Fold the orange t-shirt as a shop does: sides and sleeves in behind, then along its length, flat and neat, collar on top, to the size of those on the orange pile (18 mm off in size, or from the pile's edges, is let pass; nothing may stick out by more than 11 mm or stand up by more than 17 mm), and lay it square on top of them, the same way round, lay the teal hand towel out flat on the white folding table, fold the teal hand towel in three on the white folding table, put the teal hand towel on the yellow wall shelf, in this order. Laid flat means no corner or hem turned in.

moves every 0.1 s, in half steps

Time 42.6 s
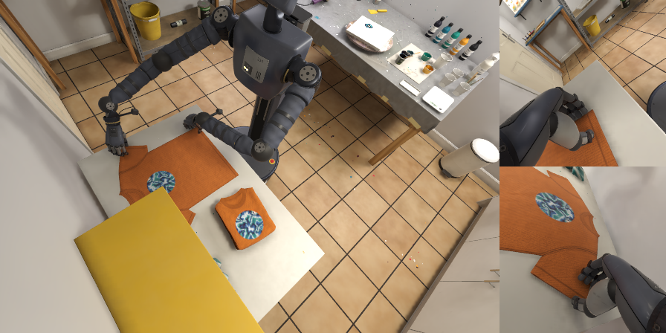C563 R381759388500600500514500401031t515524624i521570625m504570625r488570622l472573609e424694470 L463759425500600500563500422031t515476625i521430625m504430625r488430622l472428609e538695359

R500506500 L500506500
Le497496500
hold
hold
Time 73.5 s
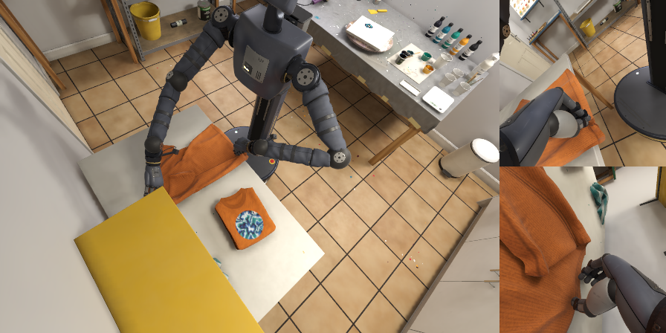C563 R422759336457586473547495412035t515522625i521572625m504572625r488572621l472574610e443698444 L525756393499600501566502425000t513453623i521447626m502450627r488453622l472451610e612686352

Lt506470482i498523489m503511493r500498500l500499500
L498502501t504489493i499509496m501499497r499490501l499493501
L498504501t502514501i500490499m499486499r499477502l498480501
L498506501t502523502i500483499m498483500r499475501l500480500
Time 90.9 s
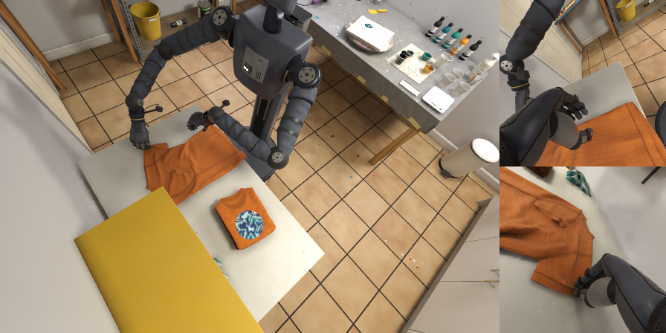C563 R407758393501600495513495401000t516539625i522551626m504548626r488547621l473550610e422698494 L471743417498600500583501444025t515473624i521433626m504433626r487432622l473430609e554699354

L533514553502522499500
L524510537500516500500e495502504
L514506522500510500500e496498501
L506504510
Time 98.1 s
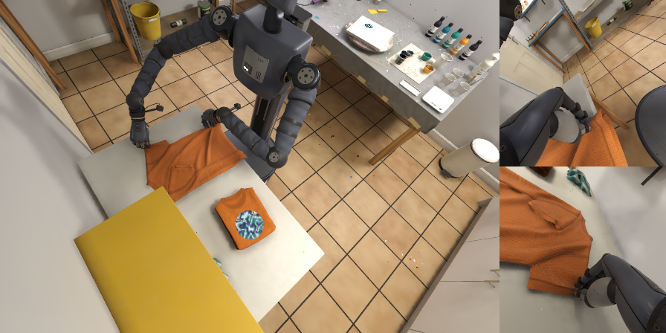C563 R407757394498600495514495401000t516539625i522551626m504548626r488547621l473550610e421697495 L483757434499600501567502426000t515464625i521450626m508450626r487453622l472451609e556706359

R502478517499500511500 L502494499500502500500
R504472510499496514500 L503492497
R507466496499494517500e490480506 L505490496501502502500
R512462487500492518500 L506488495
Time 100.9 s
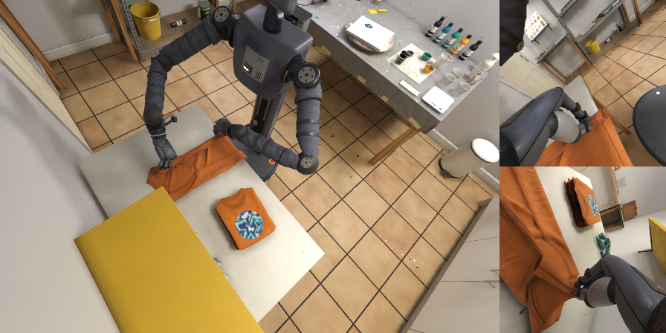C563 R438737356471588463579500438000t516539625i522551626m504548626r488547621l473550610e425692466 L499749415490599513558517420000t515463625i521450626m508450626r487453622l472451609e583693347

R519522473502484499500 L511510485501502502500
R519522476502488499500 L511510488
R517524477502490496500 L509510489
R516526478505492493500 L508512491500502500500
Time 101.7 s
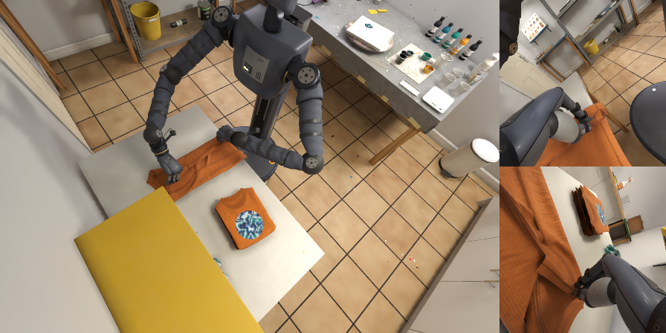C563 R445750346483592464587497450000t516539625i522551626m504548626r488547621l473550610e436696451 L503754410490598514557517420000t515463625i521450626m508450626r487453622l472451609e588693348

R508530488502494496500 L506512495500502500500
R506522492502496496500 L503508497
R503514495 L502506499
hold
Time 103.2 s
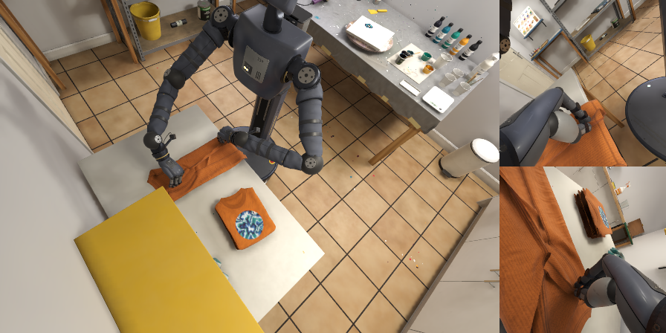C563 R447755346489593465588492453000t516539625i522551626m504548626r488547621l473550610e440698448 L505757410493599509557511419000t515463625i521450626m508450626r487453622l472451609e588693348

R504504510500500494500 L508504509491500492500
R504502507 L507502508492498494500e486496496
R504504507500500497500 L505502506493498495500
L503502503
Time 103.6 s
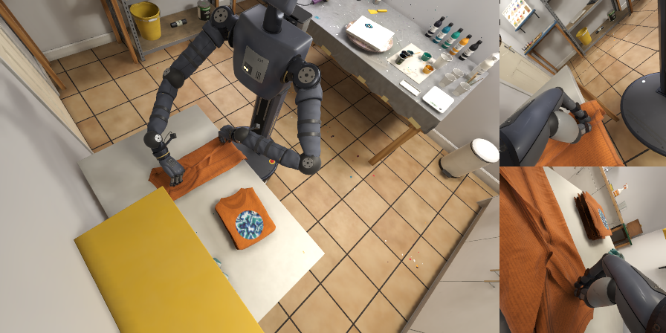C563 R448756347491593465588490453000t516539625i522551626m504548626r488547621l473550610e439699449 L506757411497600503558504419000t515463625i521450626m508450626r487453622l472451609e585693347

R501500502 L501502502499500498500
hold
hold
hold
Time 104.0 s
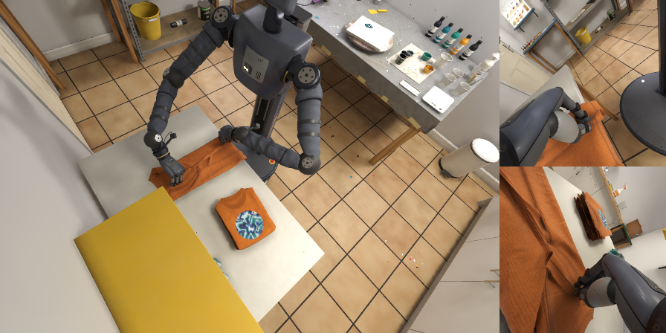C563 R448756347492593465588490453000t516539625i522551626m504548626r488547621l473550610e439699450 L506758411498600503558504419000t515463625i521450626m508450626r487453622l472451609e585693347

R502500499500500497500 L502500499496500498500t505461479
R502500499499500496500t503529486i498485493m500495496r499506501l498505501 L502500499495500497500t504471486i499514493m496507495r500495500l499495501
R504500499t500504496i499505499m500510499r499514501l497515501 L502500499495500497500t501494496i500496499m496492499r500487501l498486501
R504502499497500497500t499482500i497520500m500523500r499522501l499522500 L502500499495500497500t500513500i499482500m497481499r499478500l500474500
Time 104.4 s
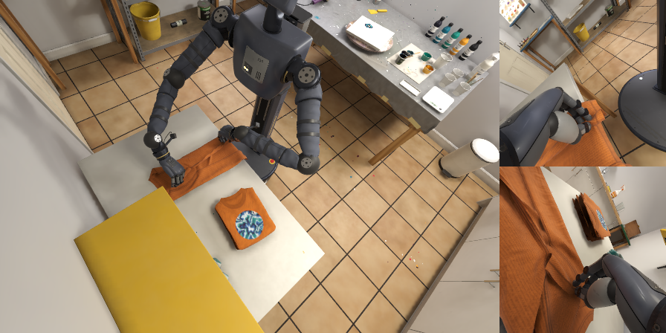C563 R449756347494593464587488453000t516541623i525554626m504554625r487557622l470560611e440699449 L507758411500600500559500419001t515462623i523446625m504445625r487444623l470442610e584693347

R506500498t499476501i495523500m501525500r500524500l501521499 L503500497493500495500t499518501i497480500r500483500l501481499
R505500496499500496500t499477501i497519499r501515499 L503498497493500495500t499518502i498482500m500485500r501492499
R505500496t499491500i499508499r501506499l501507499 L503498497493500495500t500508500i499492499m500493500r501494499l501496499
R506500498497500497500t500498500i500502500m500501500 L505500496495500497500t500502500i500498500m500497500
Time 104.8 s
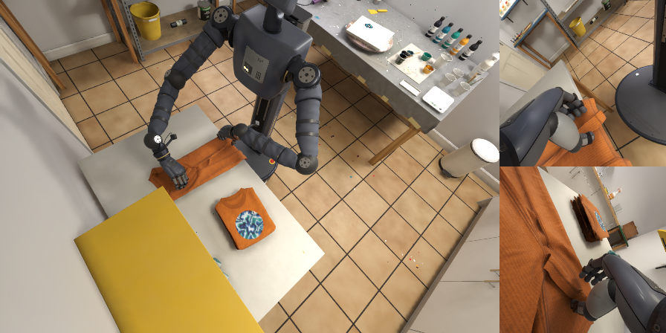C563 R450756346496593463587485453044t515517624i521576625m505576625r488576622l472577609e441700449 L507757410503600495558494419038t515480624i520427625m504427625r488429621l472426609e582693347

R507498496497500497500 L503500495496500495500t500499500
R509500495i500499500 L503500495496500495500
R509500495499500498500 L505500493495500497500
R509500495499500498500 L508500493
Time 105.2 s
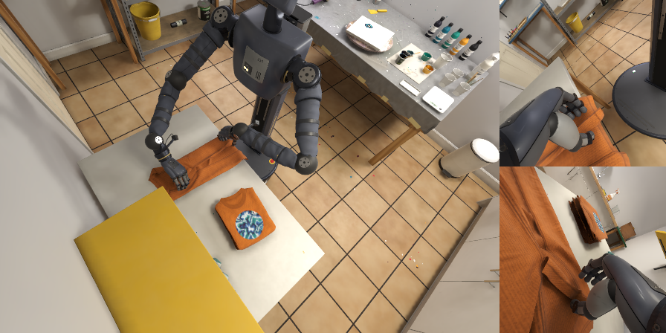C563 R452756345498593462587483453042t515518624i521575625m504575625r488576622l472578609e441700448 L509758408506599491558489419037t515479625i521427626m504427625r488427621l472425609e581692347

R510500494499500498500 L506500492499500498500
R510500494499500498500 L506500492499500498500
R510500494 L508500491
R512500492499500498500 L508500491499500498500
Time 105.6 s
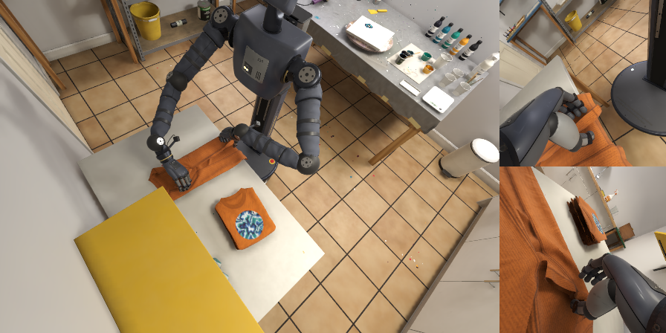C563 R454756344499592461587482453042t515518624i521575625m504575625r488576622l472578609e443701447 L510758406507599490558488419037t515479625i521427626m504427625r488427621l472425609e583691346

R513500491 L508498491
R516500491500500497500 L508498488
R516500491 L509500487499500498500
R515500490499500498500 L509500487
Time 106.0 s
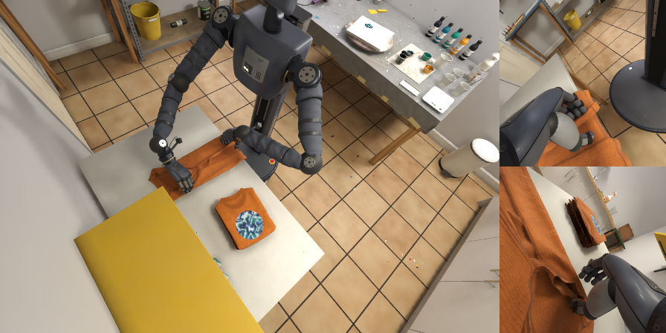C563 R458756342500592461586481453042t515518624i521575625m504575625r488576622l472578609e445701446 L512757404508599490558487420037t515479625i521427626m504427625r488427621l472425609e585690346

R516500488 L511500488497500500500
R518500490499500498500 L511498488
R512500495
L500500497
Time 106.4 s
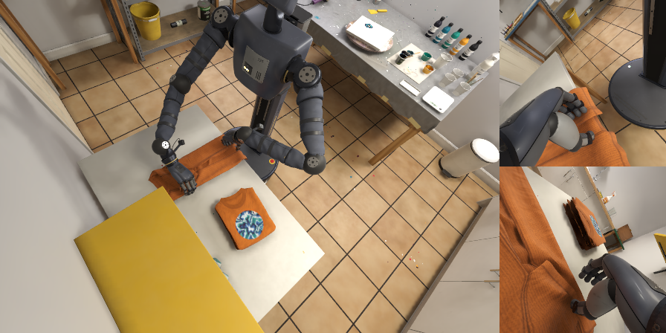C563 R460756340501592461586480454042t515518624i521575625m504575625r488576622l472578609e447701444 L514757402508599489558486420037t515479625i521427626m504427625r488427621l472425609e588689346

hold
hold
hold
hold
hold
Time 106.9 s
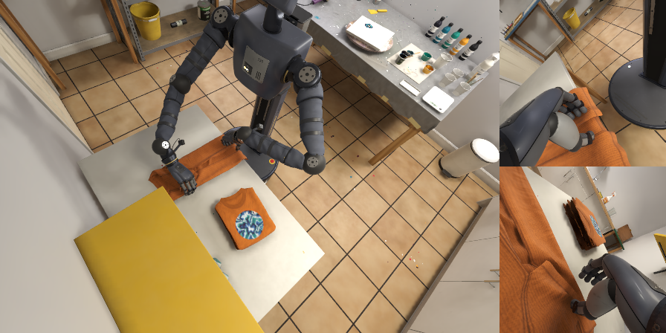C563 R460756340501592461586479454042t515518624i521575625m504575625r488576622l472578609e447701444 L514757402508599489558486420037t515479625i521427626m504427625r488427621l472425609e587689346

R502490499 L502492499
R502480499501502502500 L503482497501498502500
R503464497504506505500 L503468495504494502500
R503450500505510506500e469474511 L505460490505490503500
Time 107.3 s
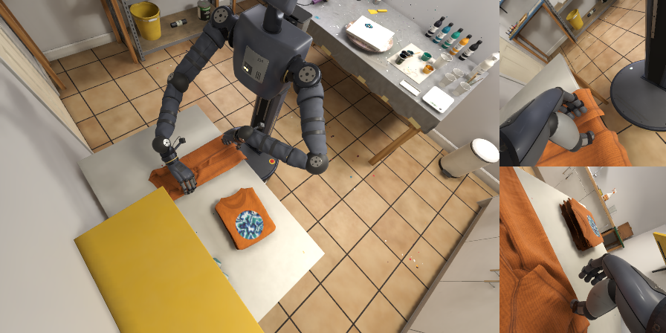C563 R461750340498593462585482451042t515518624i521575625m504575625r488576622l472578609e445700445 L514752401507599491560488421037t515479625i521427626m504427625r488427621l472425609e589687345

R499442508507518502500e459470520 L507458483504486505500
R489444520509524498500e454472529 L507460478503480503500
R478446532510528496500 L507466475501476502500
R468448543512528495500 L509470474501476502500
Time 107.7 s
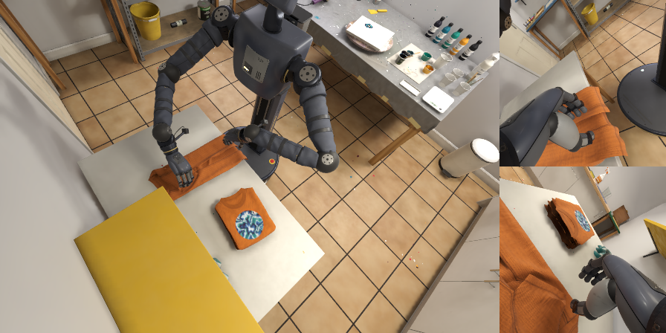C563 R457738345492595470574486435042t515518624i521575625m504575625r488576622l472578609e435693451 L516744396506600494572491431037t515479625i521427626m504427625r488427621l472425609e597682345

R464454550512528495500 L509472471503478503500
R461460555512528495500 L509474471503478503500
R461468555512528495500 L511480470501476502500
R462476554512528495500 L509482471501476502500
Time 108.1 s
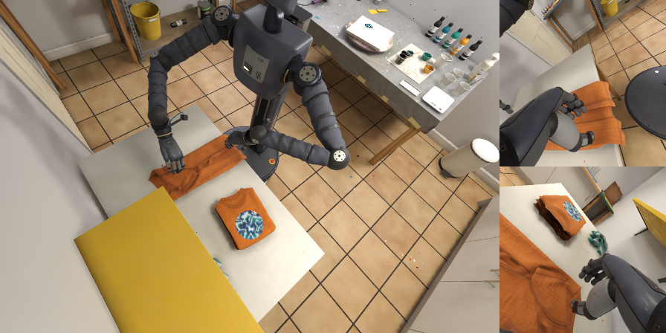C563 R450731356490597478561489421042t515518624i521575625m504575625r488576622l472578609e425689462 L517739390505600496582494443037t515479625i521427626m504427625r488427621l472425609e606677346

R465486551512528495500 L509484471501478502500
R469492550510528494500 L509486471501480502500
R474494552509528492500 L511486472503480503500
R475496553509528492500e479490550 L509486474501478504500
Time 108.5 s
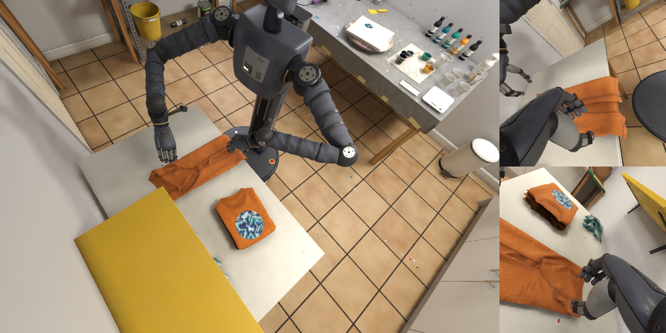C563 R442728369491599489540493408042t515518624i521575625m504575625r488576622l472578609e420687472 L520736383503600499591497459037t515479625i521427626m504427625r488427621l472425609e613674349

R476496555509528492500e481488551 L509488474500478503500
R477496556508528491500 L509490474501480502500
R479498558506528492500 L511490472501480502500
R482500558508528493500 L511492472500478503500
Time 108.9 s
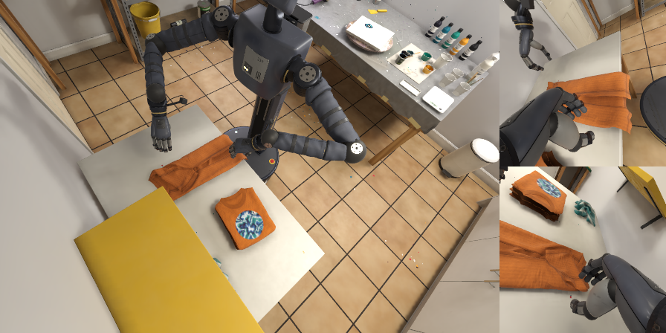C563 R438728382496600495519496402042t515518624i521575625m504575625r488576622l472578609e417685484 L522733377502600499597498474037t515479625i521427626m504427625r488427621l472425609e619671351

R486500554508526493500 L509494477500480503500
R488500547508522493500 L506496479501484502500
R490500535506514495500 L504498483501490502500
R494500521503508497500 L504500489500494500500
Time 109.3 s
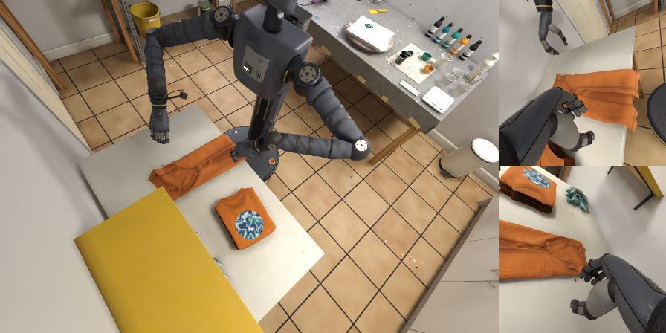C563 R436728391500600500504500400042t515518624i521575625m504575625r488576622l472578609e416684493 L523733373500600500599500484037t515479625i521427626m504427625r488427621l472425609e623669353

R498500510502504499500 L502500496500496500500
hold
hold
R500500497500502500500t500496500i500505500m500505500r500505500l500504500 L493500495500502500500
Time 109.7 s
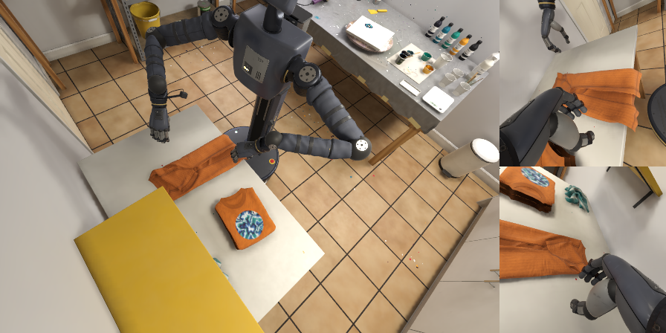C563 R436728392500600500503500400042t515518624i521575625m504575625r488576622l472578609e416684494 L523733373500600500599500486037t515479625i521427626m504427625r488427621l472425609e623669353

R500500494500506500500t500488500i500513500m500513500r500513500l500512500 L487500491498504501500
R501500489500510500500t500480500i500520500m500520500r500520500l500517497 L476500481497506500500
R501502483500512500500t500478500i500522500m500524500r500524500l500518494 L465502472499508498500
R500504479498516501500t500481498m500518499r500515500l500513494 L453502464499510498500e451506474
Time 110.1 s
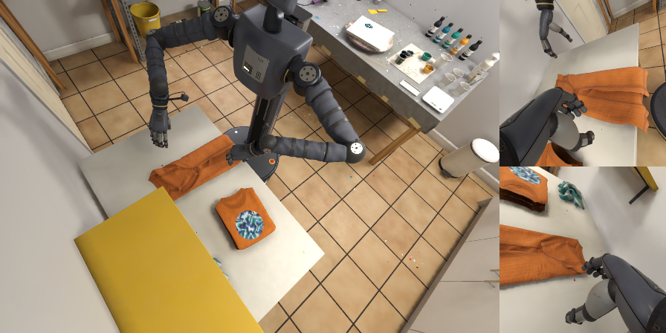C563 R436728389500600500495500400091t515494625i521601626m504600626r487601622l472598606e416685492 L517733368501600499598499480037t515479625i521427626m504427625r488427621l472425609e619671351

R500506479500520500500i500508499r500509499 L448502461496510498500e448508474
R502508477500520500500i500504499m500504500r500504499 L446502462496510498500
R502508477498520501500r500503500 L447504464497512500500
R503510476498520501500 L447504464497512500500
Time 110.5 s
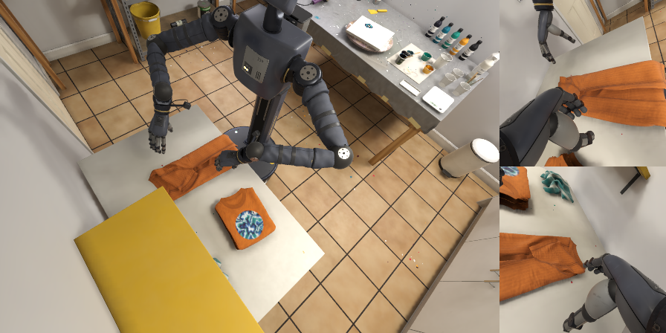C563 R436730384500600499480499402096t515488623i521606624m504607625r487607622l471604602e417687486 L505734359501600497596498472037t515479625i521427626m504427625r488427621l472425609e606673346

R503512476500520500500 L447504464496512498500
R502512477500520500500 L449506465496512498500
R502512477498520501500 L447506466497510500500
R502514477498520501500 L448506468497510500500
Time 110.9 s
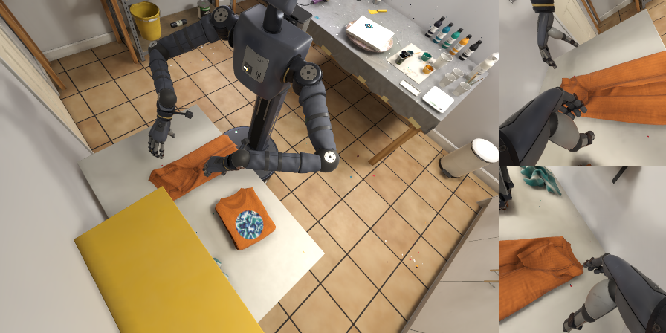C563 R436733379499600499465499406096t515487623i521606624m504607625r487607622l472604602e420691480 L493735352502600495593496464037t515479625i521427626m504427625r488427621l472425609e594676343

R503516476500520500500 L448506468496512498500
R503516476500520500500 L448508468496512498500
R502516477500520500500e512508471 L448508468497510500500e441502496
R503516476498520501500e512506471 L450510469497512500500
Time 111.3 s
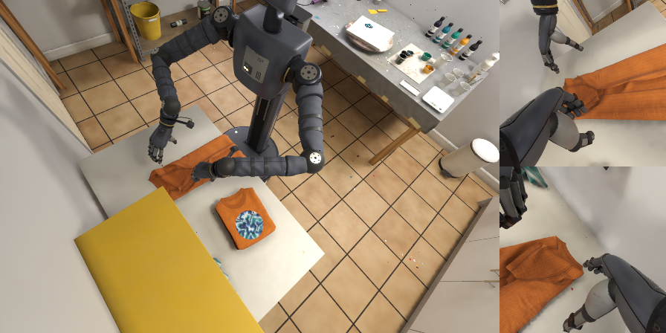C563 R437736374499600499451499413096t515487623i521606624m504607625r487607622l471604602e423693474 L482737345503600492590494456037t515479625i521427626m504427625r488427621l472425609e581678342

R503516476498520501500 L448510471494512500500
R505518475500522500500 L444512472493516498500
R503520473500524500500 L440514470493520498500
R504522470500524500500 L437520470492520499500
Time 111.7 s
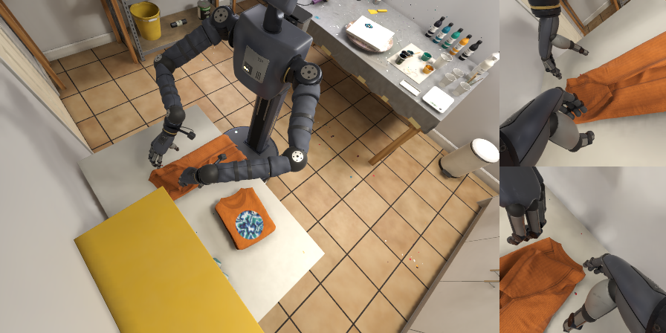C563 R437740368499600499437499423096t515487623i521606624m504607625r487607622l471604602e427696466 L469740338503599488583491445037t515479625i521427626m504427625r488427621l472425609e565679343

R504524470500524500500 L438526471492520499500
R505528475500524500500 L448530476492522499500
R504534480498524501500 L459536483492520499500
R502544490498518501500 L474544488493514501500
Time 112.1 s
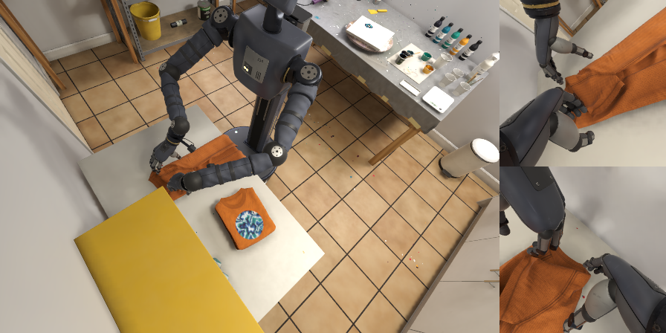C563 R438747363499600499424499435096t515487623i521606624m504607625r487607622l472604602e433699458 L458747334501598482574487434037t515479625i521427626m504427625r488427621l472425609e548682349

R502552499500510500500 L489552494496508501500
R497550505 L497552497497504500500
R494544508 L499544498
R492530509 L500528500
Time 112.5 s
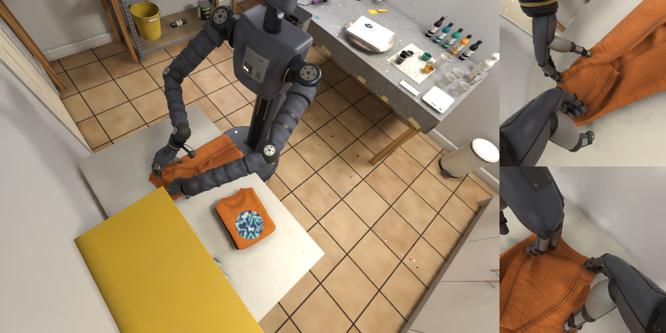C563 R437757364499600499422499437096t515487623i521606624m504607625r487607622l472604602e436704458 L458757333501598481572486432037t515479625i521427626m504427625r488427621l472425609e542687354

R492518509 L500514500
R494506505 L502510499
L502508499
Rt500501500
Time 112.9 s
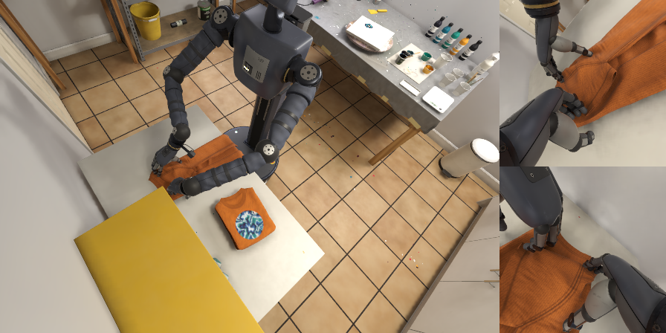C563 R436759365499600499422499437096t515487623i521606624m504607625r487607622l472604602e436705460 L457758333500598481572487432036t515479625i521429625m504427625r488427621l472425609e542688354

Rm499499500
hold
Li501497500
hold
R497502500
Re496494498 Li500497501
R499502498t499501500
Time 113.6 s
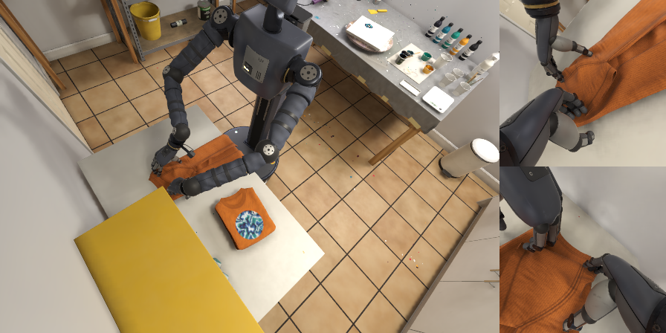C563 R436759365499600499422499437096t516488623i521606624m504606625r487607622l472604602e436704460 L457758333500598481572487432036t515479625i521428625m504427625r488427621l472425609e542688354

Rt499502500 Li500496501
hold
Rt500502500
Rt500503501m501500500 Li501496501
R498502501
R495502504
R492502507
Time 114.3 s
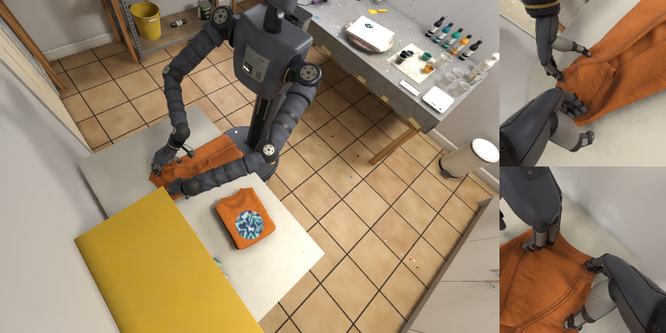C563 R436759365499600499422499437096t515490623i521606624m504606625r487607622l472604602e436704460 L457758333500598481572487432036t515479625i521428625m504427625r488427621l472425609e542688354

R491502508 Li500495502
R491502508
R491502508m499500500 Li500495501
R491502508
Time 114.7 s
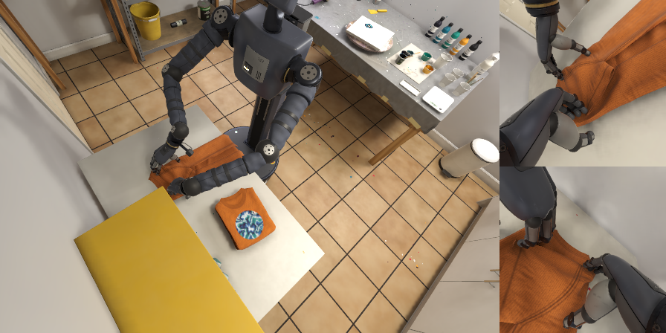C563 R434759367499600499422499437096t516491623i521606624m505606625r487607622l472604602e434704462 L457758333500598481572487432036t515479625i521428626m504427625r488427621l472425609e542688354

R492502507
Rt498501500
R497502500
hold
Li500494500
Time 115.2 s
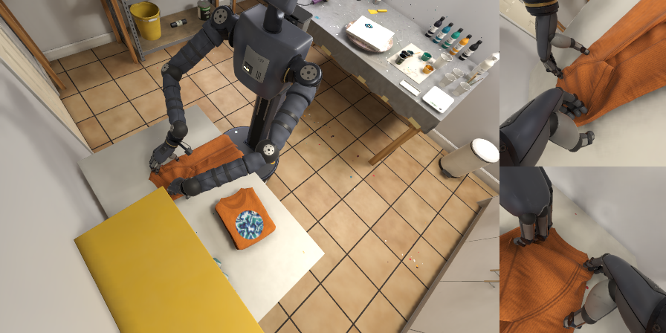C563 R433759368499600499422499437096t516491623i521606624m504606625r487607622l472604602e434704463 L457758333500598481572487432037t515479625i521428625m504427625r488427621l472425609e542688354

Rt498501500
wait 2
Rm500501500
R500498500
R500488500
R497472500m500499500 Li501495501
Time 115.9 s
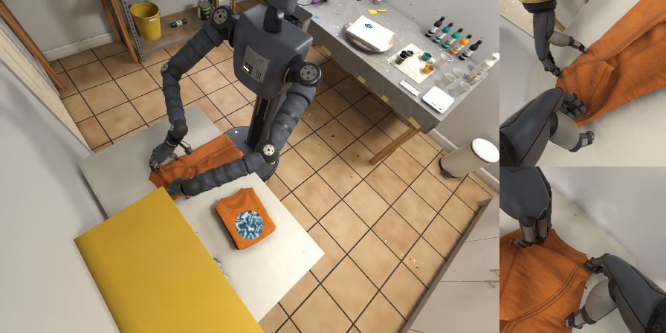C563 R434757368499600499422499437096t514492623i521606624m504607625r487607622l472604602e434704463 L457758333500598481572487432037t515479625i521427625m504427625r488427621l472425609e542688354

R499456498t500498500
R503454500t501496500
R508464506
R520476517e490490506
